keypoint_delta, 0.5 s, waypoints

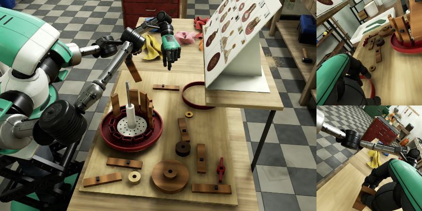R -122 564 909, -8 97 21, -10 -22 97, 7, tips 15 35 124, 23 57 126, 7 57 125, -10 42 56, -22 42 51. L 35 677 1047, -3 95 -30, -30 28 91, 25, tips 15 -19 125, 15 -75 126, 6 -43 73, -10 -39 64, -21 -39 59. Base. Camera 826, -1 66 75, 100 1 0

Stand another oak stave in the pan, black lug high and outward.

R510553469442484427432496412t501516495i499493497m499492496r500500500l500500500 L505577466522499571487523572t500500500i500500500m500500500r500499502l501500500 B500500500
